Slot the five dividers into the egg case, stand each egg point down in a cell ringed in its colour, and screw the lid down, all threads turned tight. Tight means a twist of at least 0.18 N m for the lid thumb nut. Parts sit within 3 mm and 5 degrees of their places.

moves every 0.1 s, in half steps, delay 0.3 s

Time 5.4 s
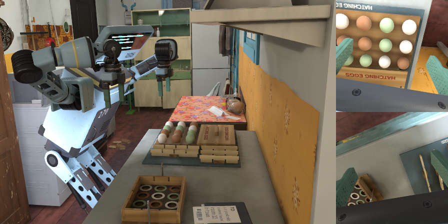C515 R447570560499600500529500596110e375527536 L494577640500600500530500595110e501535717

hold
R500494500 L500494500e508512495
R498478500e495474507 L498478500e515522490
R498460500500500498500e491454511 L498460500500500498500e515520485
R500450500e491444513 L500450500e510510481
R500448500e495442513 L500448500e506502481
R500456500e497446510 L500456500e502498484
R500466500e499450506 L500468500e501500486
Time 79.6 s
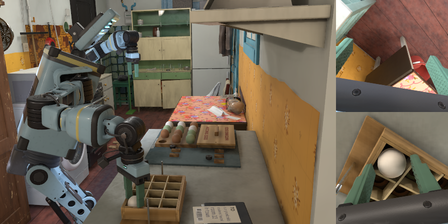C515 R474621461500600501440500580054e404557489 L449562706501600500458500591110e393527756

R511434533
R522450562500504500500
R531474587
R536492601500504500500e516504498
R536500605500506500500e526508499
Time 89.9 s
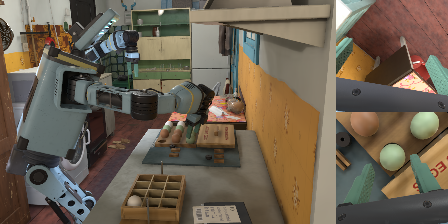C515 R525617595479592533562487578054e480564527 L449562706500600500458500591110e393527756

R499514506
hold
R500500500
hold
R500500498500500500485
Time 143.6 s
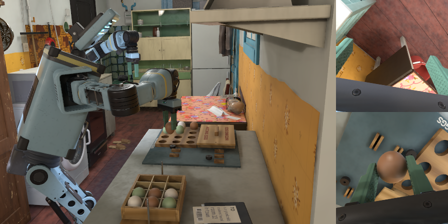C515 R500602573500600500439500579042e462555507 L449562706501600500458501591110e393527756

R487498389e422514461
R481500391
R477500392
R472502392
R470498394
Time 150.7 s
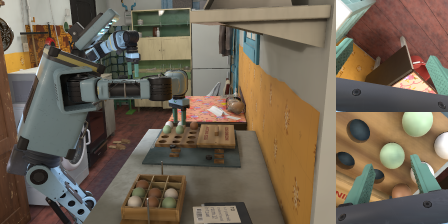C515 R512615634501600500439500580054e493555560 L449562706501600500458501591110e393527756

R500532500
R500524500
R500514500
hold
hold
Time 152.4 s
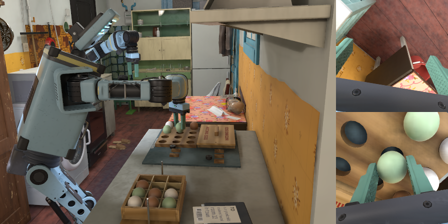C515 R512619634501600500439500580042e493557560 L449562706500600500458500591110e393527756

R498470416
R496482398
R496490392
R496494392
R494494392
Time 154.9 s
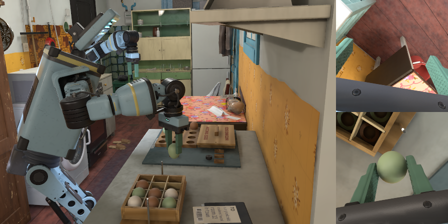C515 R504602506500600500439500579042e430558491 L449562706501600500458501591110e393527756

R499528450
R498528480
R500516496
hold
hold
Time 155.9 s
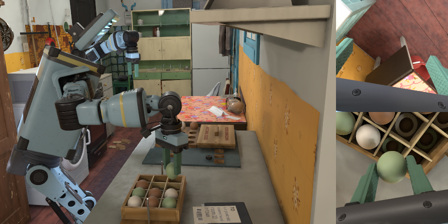C515 R503609483500600500439500579042e426559490 L449562706501600500458500591110e393527756

R502536500
R500526502
R500516500e500506500
R500508500e498508500
R500502500500500500512
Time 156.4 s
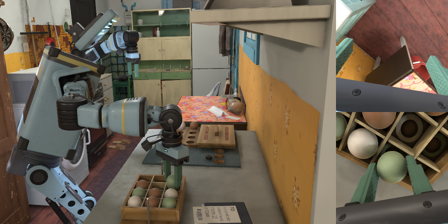C515 R503619483500600501439500579042e427559490 L449562706501600500458500591110e393527756

hold
hold
hold
hold
hold
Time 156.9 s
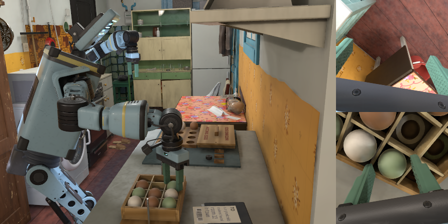C515 R503621483500600501439500579054e427560490 L449562706501600500458500591110e393527756

R500486500
R500468502
R502446516
R501434534
R504450564
R507474594
R508492608500500500500e514504503
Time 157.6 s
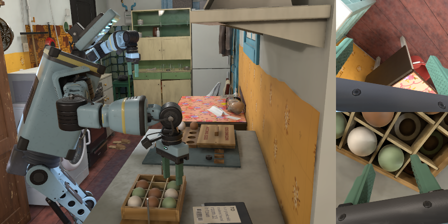C515 R503615484500600501439500579054e426560490 L449562706500600500458500591110e393527756

R507498610e523504506
R507500610e529498507
R507502610e539494510
R509500612e546494516
R509500612
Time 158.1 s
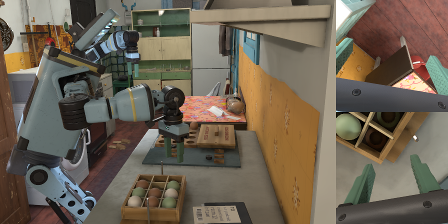C515 R505607508501600500439500579054e430559491 L449562706500600500458500591110e393527756

R507500610
R507500610
R507500612
R507500612
R509500610
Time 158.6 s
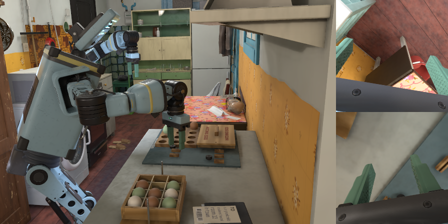C515 R507607538500600500439500579054e443557495 L449562706500600500458500591110e393527756

R507502610
R507500610502500498500e570486560
R507500610e569482568
R507498610
R505500610
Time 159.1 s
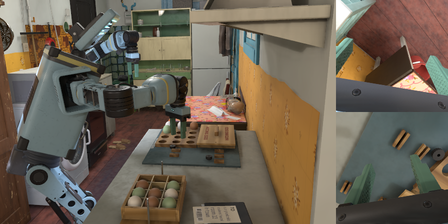C515 R509607568500600500439500579054e462555507 L449562706500600500458500591110e393527755

R507500610
R507500610
R505502610e547490594
R505500610
R507498610
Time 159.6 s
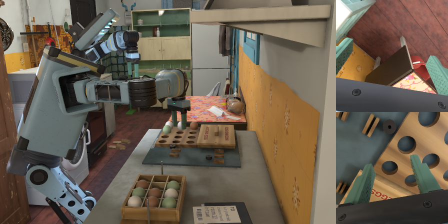C515 R511607598500600500439500579054e480552527 L449562706500600500458500591110e393527755

R507502610
R507500610e520494603
R504502608
R503512598
R504526582
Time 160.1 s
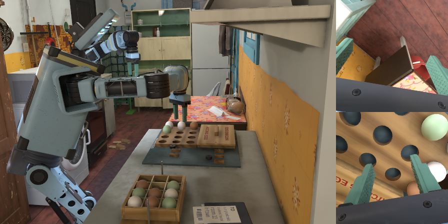C515 R513607627500600500439500580054e491551554 L449562706500600500458500591110e393527755

R503532548
R502530518
R502520504
R500508500
R500500500500500500500
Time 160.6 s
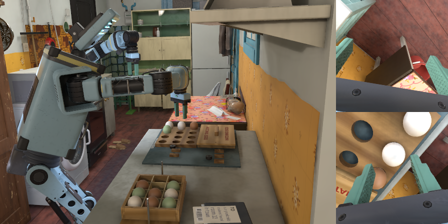C515 R515612651500600500439500580054e493553577 L449562706500600500458500591110e393527755

hold
R500500498
R500510498
R502520500
R502530500
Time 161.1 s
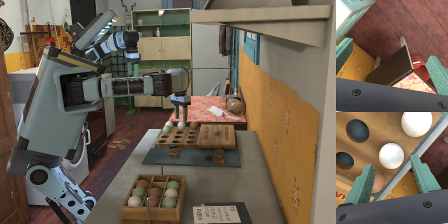C515 R515614651500600500439500579054e493554578 L449562706501600500458501591110e393527756

R502536500
R500534500e500510502
R500524500
R500512500
hold
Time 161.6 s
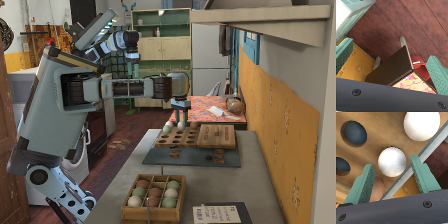C515 R515621651500600500439500579054e493557578 L449562706500600500458500591110e393527756

hold
R500500500500500500485
hold
hold
hold
R498498500
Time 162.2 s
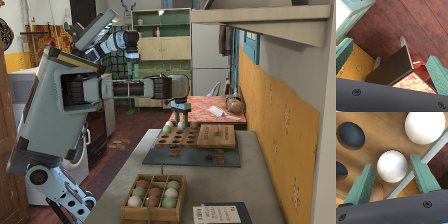C515 R515624651500600500439500580052e493558578 L449562706501600500458500591110e393527756

R500488500500500500496
R500474500
R500462500
R500456498
R499450492
R498448480
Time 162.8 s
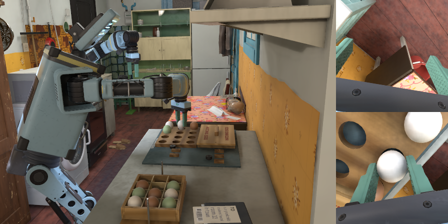C515 R515621651500600500439500580042e493557578 L449562706500600500458500591110e393527756

R493460446e501476448
R490474413e498480412
R488484395e492492396
R485492389e483494391
R485494389
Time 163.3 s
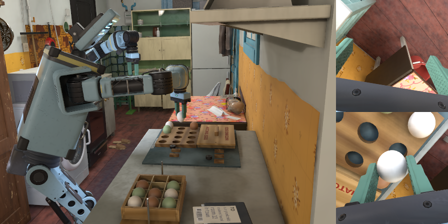C515 R514609646501600500439501579042e493551572 L449562706501600500458501591110e393527756

R485494389
R485496389
R485496389
R487494389
R487494391
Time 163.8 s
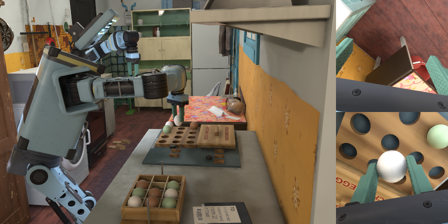C515 R510606616501600500439500579042e488550542 L449562706501600500458501591110e393527756

R485494391
R485494389
R485494389
R485494389
R485496389
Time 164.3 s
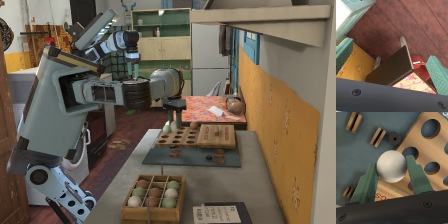C515 R505605586501600501439500579042e472552517 L449562706501600500458501591110e393527756

R485496389498500502500
R485494389e421514455
R483494391e422518461
R483494391e424520467
R485492391e429516473
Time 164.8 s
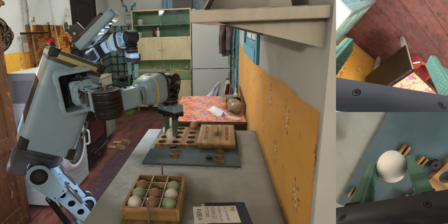C515 R501603556500600501439500579042e450555499 L449562706501600500458501591110e393527756

R485496389e434514480
R485498389e440512486
R483500391e445510489
R483498391e455510492
R485500391e457502494
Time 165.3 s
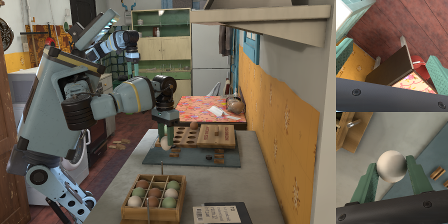C515 R496602526500600501439500579042e429560491 L449561706501600500458501591110e393527755

R486502393e465486495
R486512399e474486497
R488520415
R493526448
R498528478
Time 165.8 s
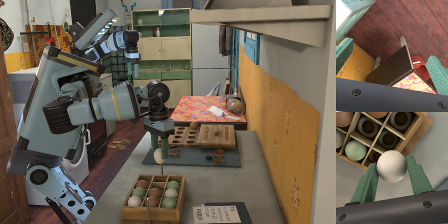C515 R492602497500600501439500579042e417560489 L449562706501600500458501591110e393527756

R502518496
hold
hold
hold
R500514500
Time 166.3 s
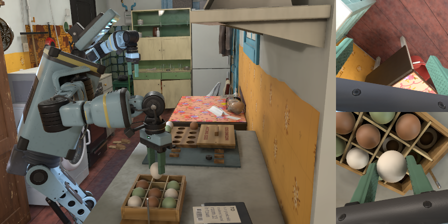C515 R490608484500600500439500579042e414560489 L449562706501600500458501591110e393527756

R500532500
R500548500
R500554500
R498544500e498508500
R498528500e498510500
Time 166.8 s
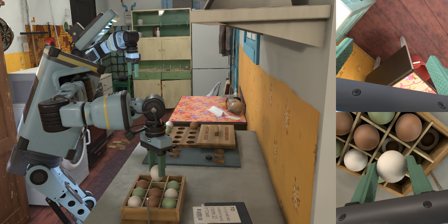C515 R490612484500600500439500579042e414560489 L449562706500600500458500591110e393527756

R500512500
R500504500500500500512
hold
hold
hold
